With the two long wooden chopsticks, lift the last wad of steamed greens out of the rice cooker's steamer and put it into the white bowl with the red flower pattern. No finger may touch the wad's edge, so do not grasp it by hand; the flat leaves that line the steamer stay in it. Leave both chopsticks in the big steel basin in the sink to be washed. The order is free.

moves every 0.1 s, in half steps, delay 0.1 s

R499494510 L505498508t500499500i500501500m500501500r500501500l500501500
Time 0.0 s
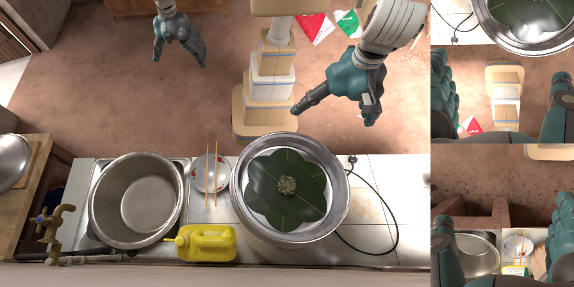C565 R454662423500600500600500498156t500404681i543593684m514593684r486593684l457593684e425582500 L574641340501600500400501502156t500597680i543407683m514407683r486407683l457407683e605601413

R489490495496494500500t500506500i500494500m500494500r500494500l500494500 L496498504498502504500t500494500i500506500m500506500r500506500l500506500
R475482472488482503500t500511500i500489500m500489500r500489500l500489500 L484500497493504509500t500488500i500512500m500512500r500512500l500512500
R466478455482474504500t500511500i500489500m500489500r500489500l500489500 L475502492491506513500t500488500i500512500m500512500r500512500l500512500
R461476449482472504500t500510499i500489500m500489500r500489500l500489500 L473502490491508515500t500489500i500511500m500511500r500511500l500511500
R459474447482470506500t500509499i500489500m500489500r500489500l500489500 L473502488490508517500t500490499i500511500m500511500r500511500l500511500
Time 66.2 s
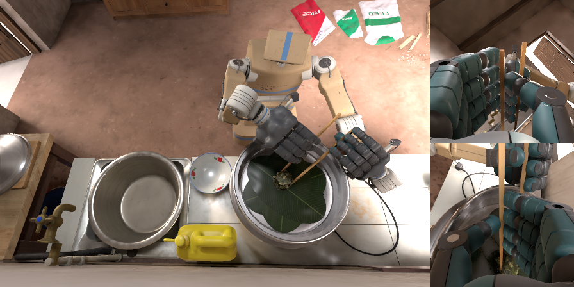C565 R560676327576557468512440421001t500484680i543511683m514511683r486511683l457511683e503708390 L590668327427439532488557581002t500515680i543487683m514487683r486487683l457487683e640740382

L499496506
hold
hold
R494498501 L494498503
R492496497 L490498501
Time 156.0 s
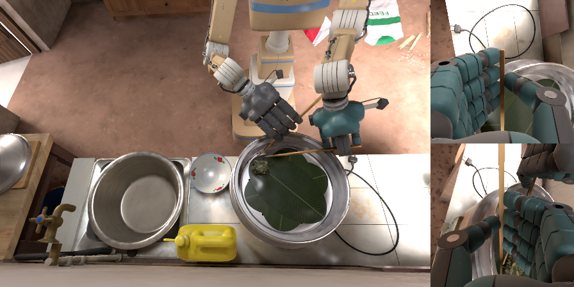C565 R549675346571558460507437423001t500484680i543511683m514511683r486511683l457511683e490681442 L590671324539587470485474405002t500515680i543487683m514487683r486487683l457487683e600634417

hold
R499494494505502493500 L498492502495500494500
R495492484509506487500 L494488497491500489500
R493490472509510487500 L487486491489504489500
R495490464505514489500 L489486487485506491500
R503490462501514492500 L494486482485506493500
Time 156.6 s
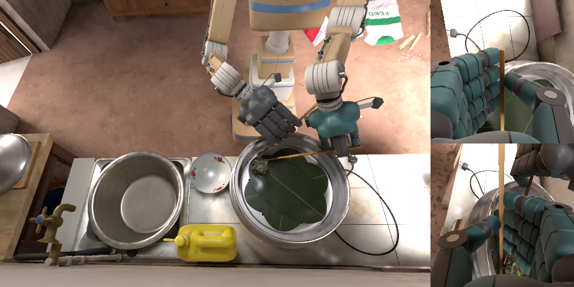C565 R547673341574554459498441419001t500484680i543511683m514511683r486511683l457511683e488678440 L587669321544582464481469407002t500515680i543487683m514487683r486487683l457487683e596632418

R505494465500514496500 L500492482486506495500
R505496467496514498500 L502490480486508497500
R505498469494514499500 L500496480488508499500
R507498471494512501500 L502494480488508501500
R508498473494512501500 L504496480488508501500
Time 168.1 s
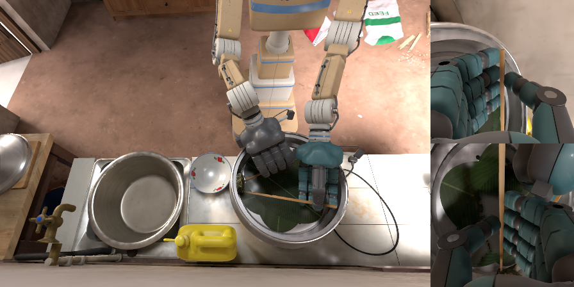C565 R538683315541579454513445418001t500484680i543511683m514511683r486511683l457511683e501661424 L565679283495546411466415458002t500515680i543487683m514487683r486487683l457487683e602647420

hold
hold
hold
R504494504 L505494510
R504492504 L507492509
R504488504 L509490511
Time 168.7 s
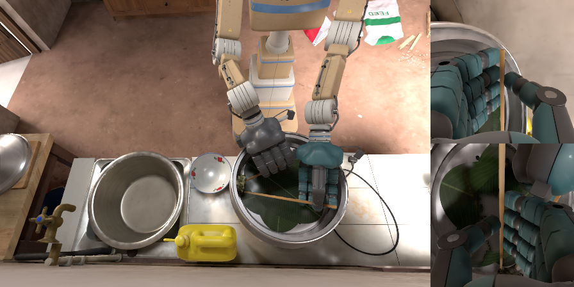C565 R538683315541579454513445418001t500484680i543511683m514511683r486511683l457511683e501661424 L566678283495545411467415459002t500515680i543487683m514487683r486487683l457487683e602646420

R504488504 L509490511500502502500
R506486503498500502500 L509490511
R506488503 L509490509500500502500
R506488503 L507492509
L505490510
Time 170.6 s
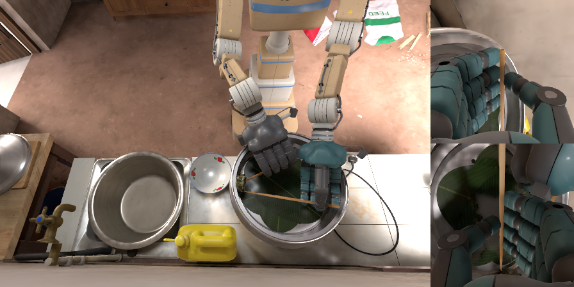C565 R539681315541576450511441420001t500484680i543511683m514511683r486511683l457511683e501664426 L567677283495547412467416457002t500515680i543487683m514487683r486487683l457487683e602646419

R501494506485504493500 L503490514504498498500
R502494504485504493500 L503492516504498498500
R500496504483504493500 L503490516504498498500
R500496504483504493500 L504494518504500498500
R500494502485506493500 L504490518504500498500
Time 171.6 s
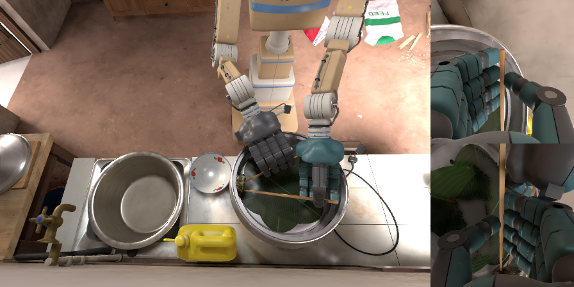C565 R538680314542554427494422438001t500484680i543511683m514511683r486511683l457511683e499679438 L565675286501553415465421450002t500515680i543487683m514487683r486487683l457487683e599642419

R502494500492502499500 L501494512498502500500
R500496500496502500500 L501492510
hold
hold
hold
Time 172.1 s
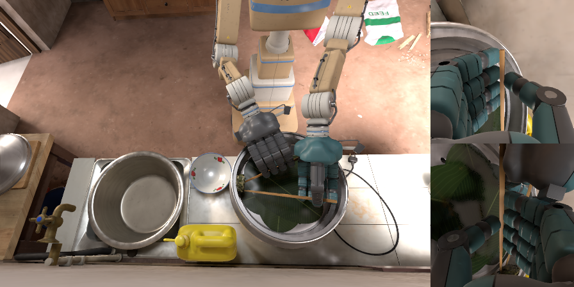C565 R538680313542550424491419442001t500484680i543511683m514511683r486511683l457511683e499681439 L565675286501552415464421451002t500515680i543487683m514487683r486487683l457487683e599641419

R502498504500498504500 L507500513500502502500
R504498504503498506500 L509504513500500504500
R506500503505498508500 L509508511501500508500
R506500503505496508500 L509508511503500508500
R504502504505496508500 L511510513503500508500
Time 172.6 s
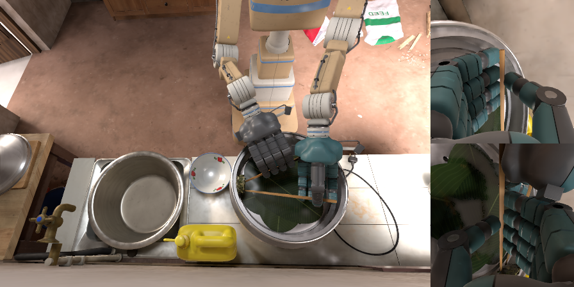C565 R538680313540554426495421439001t500484680i543511683m514511683r486511683l457511683e500679438 L565677286499553415467420450002t500515680i543487683m514487683r486487683l457487683e600644419

R502500504505498510500 L509508511503500508500
R504500504505498508500 L509508511503500506500
R504500504505496506500 L509504511502500504500
R502498504502498504500
L505496510500500502500
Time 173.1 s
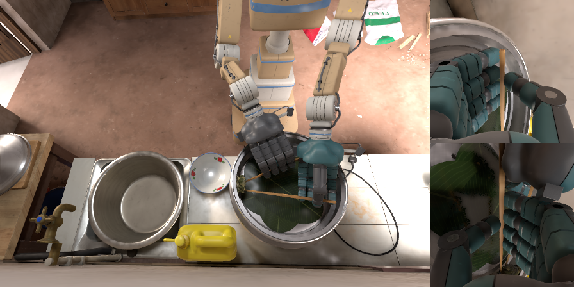C565 R538682313539560430502423436001t500484680i543511683m514511683r486511683l457511683e501677436 L567681287498555417471420448002t500515680i543487683m514487683r486487683l457487683e601645419

hold
hold
R504498504502498502500 L507496509
R506502503504498504500 L507498507500500504500
R506502503505498506500 L507500507499502506500
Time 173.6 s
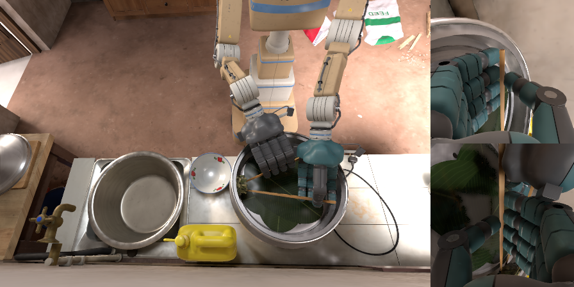C565 R539682314539561431503424435001t500484680i543511683m514511683r486511683l457511683e502676435 L567681286497555417472420448002t500515680i543487683m514487683r486487683l457487683e601644419

R504502504505498506500 L507504509499502506500
R504502504507498507500 L507508509501500506500
R504502504507498507500 L505504508501500506500
R504498504505498508500 L505504510499502506500
R505500506503498506500 L507504511
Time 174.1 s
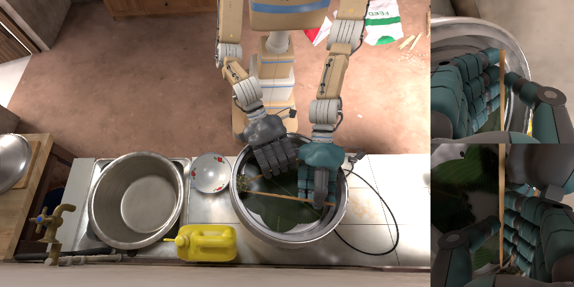C565 R539684314536567435508428431001t500484680i543511683m514511683r486511683l457511683e503674432 L567683285494555417476418448002t500515680i543487683m514487683r486487683l457487683e603646419

L507500511500500502500
R502498504 L505496512500500502500
hold
hold
R500496504500500502500 L505498512502500502500
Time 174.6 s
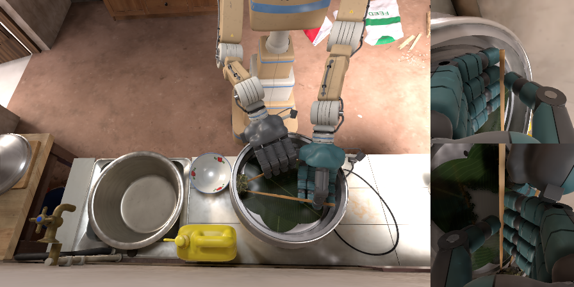C565 R539684314535568435510429431001t500484680i543511683m514511683r486511683l457511683e504674432 L567684285493554416477417448002t500515680i543487683m514487683r486487683l457487683e603647419

R500496504502498504500 L505502514
R502496504503498506500t500516493i500491496m500491496r500491496l500491496 L507506515503498506500
R502496504501500508500 L507508515503498508500
R504496504501500508500 L507508513503500506500
R504498502501500506500 L505504514503500506500
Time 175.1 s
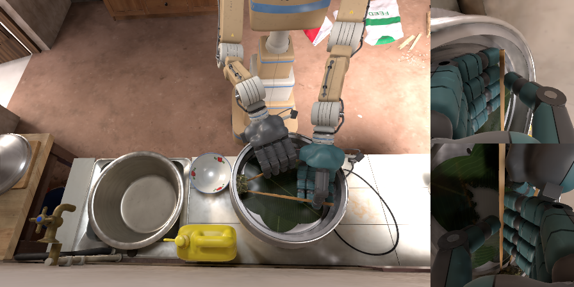C565 R539684314532570437514430430001t500484680i543511683m514511683r486511683l457511683e505673431 L568687286492556418482418446002t500515680i543487683m514487683r486487683l457487683e604647419

R502498502
hold
hold
hold
R502496502498500500500 L505494510
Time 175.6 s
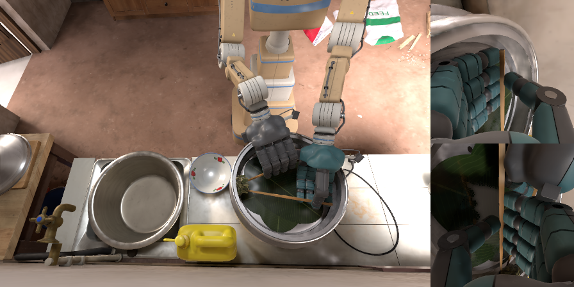C565 R539685314531571437515431429001t500484680i543511683m514511683r486511683l457511683e506672431 L568688286491557418483418445002t500515680i543487683m514487683r486487683l457487683e604648419

R504496502496502500500 L505496510500502502500
R506498501494502503500 L507496509500502504500
R506498501494502503500 L507498511500500504500
R506496501494504503500 L507496511500500504500
R506496501494504505500 L505496512502500504500
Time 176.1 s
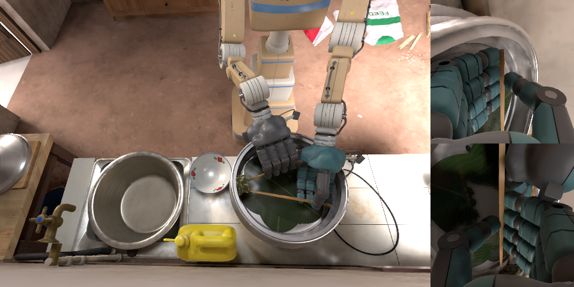C565 R540685313529569434514428432001t500484680i543511683m514511683r486511683l457511683e507675433 L568689286489557418485418445002t500515680i543487683m514487683r486487683l457487683e605648419

R506498501495502507500 L507494511502500504500
R506498501497502506500 L505494514502500504500
R506498501497502506500 L505496516504500504500
R506496501497502506500 L505494516504498504500
R504496502499502506500 L505492514504498504500
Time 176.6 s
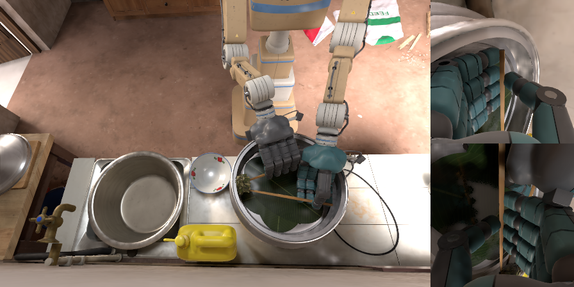C565 R541685313524568430517426434001t500484680i543511683m514511683r486511683l457511683e511676434 L568689287488559420488419442002t500515680i543487683m514487683r486487683l457487683e606647419

R504496502498502504500 L503494514
R504496504498500502500
L505496514
hold
hold
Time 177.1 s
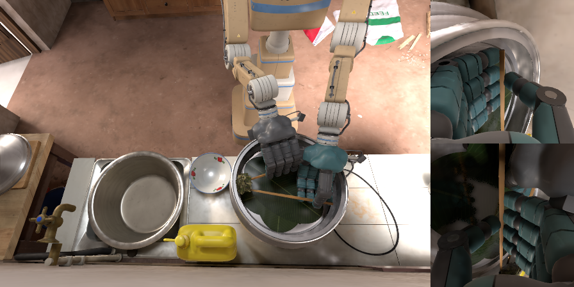C565 R541685313521567429518426435001t500484680i543511683m514511683r486511683l457511683e512676434 L569689287488560421489420441002t500515680i543487683m514487683r486487683l457487683e606647419

R502490504500500498500 L505488510500500498500
R504486504502500496500 L505480508500500496500
R504482504502500496500 L505476508500502496500
R506482503502498496500 L509476509499502494500
R509480505501498494500 L511472511497500494500
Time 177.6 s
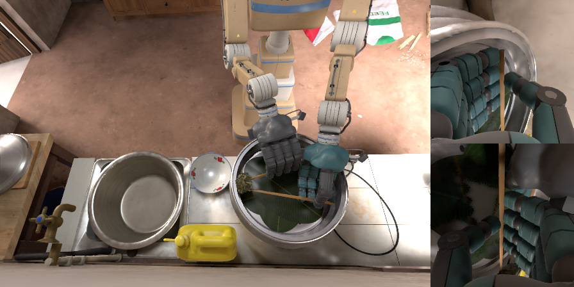C565 R542683313523567430516426434001t500484680i543511683m514511683r486511683l457511683e511675433 L569686287490561421486421441002t500515680i543487683m514487683r486487683l457487683e606646418

R509478505501500494500 L509470509497500494500
R507476505499500494500 L509474509500500496500
R506476503500498496500 L511472509500500496500
R508480503500498496500 L511474509500500496500
R509480505498498496500 L511476509500498496500
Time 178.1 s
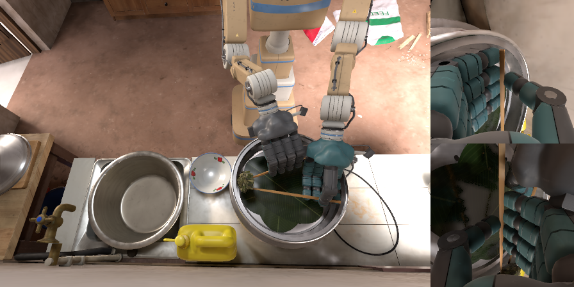C565 R543678313528567431513426434001t500484680i543511683m514511683r486511683l457511683e510673432 L571679287493560421482421442002t500515680i543487683m514487683r486487683l457487683e606645418

R509482507498498496500 L511476511
R509484507 L511476511500498498500
R511484507500498498500 L513480511
R511482507498498496500 L513480511500498498500
R509482505 L513484513
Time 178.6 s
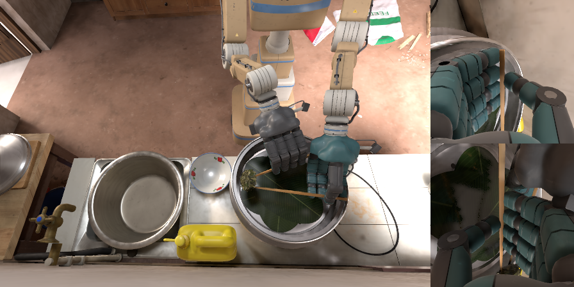C565 R545674314531565430511425435001t500484680i543511683m514511683r486511683l457511683e510673432 L574674288496560420481421441002t500515680i543487683m514487683r486487683l457487683e607646418

R509484507498498498500 L511482513500498498500
R511484507 L513482511502498498500
R509486507498498498500 L511482511500498498500
R509486505498498498500 L511484511500498498500
R507488505 L509488511
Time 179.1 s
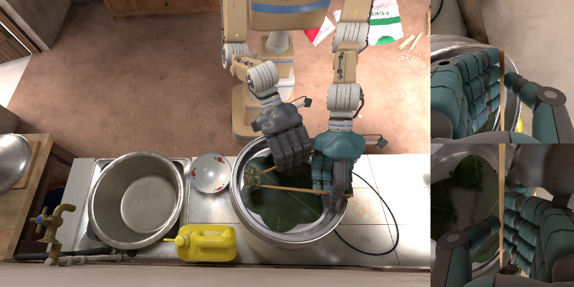C565 R547671315533563430510423437001t500484680i543511683m514511683r486511683l457511683e510673432 L576670289499561421481422440002t500515680i543487683m514487683r486487683l457487683e607648418

R509488505498498498500 L507486507500498500500
R507492505 L507492507
R502494504500498500500
R502494504
L503496506
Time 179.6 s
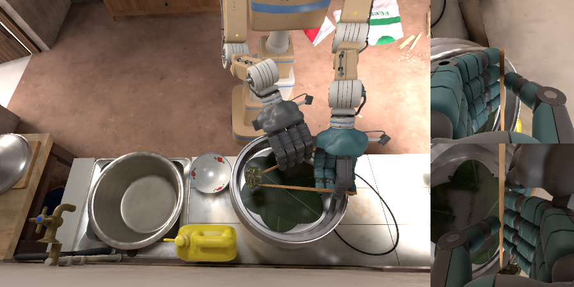C565 R548669316535562430511423437001t500484680i543511683m514511683r486511683l457511683e510673431 L577669290500561421481422440002t500515680i543487683m514487683r486487683l457487683e608648418

hold
hold
R507496505498500500500 L507494507500498500500
R511494505498498500500 L513492511
R513494507496498500500 L517492512502498502500
R515492509496498500500 L519494514504496502500
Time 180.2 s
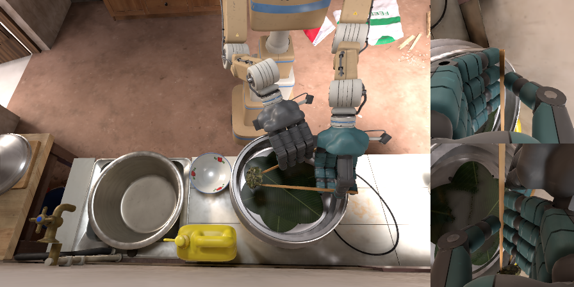C565 R550669316535561429511422438001t500484680i543511683m514511683r486511683l457511683e511674432 L579668291501561421482423439002t500515680i543487683m514487683r486487683l457487683e608649419

R517492510496496498500 L521492514502494500500
R519488510494494499500 L524490516502494500500
R521492510494494499500 L524490516504494502500
R521492510494496499500 L526490516504494502500
R521492510494496499500 L526492518502494502500
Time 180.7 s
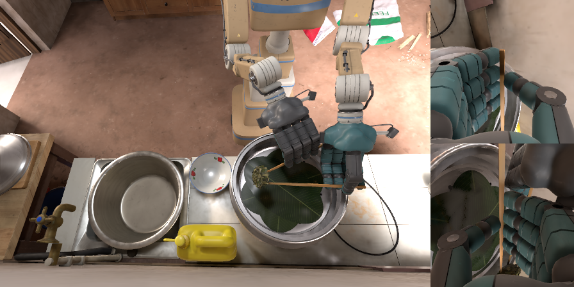C565 R554668318539557428513419442001t500484680i543511683m514511683r486511683l457511683e513676434 L585667294504564423486424436002t500515680i543487683m514487683r486487683l457487683e611651419

R521492512494496499500 L526492518502494502500
R521492512494494499500 L526492516504494500500
R521492510494494499500 L526492516504494500500
R519494510494496499500 L526494518504494500500
R519496510494496499500 L526494518502494502500
